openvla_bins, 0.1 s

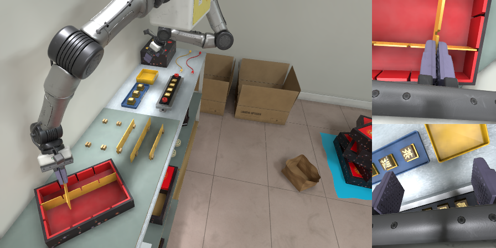R -199 -397 1428, -47 57 68, 41 -54 74, 94. L -418 188 829, 20 96 21, -89 27 -38, 2. Camera 835, 5 -76 -65

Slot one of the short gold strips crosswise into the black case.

128 128 128 128 128 128 255 128 138 122 128 124 125 0
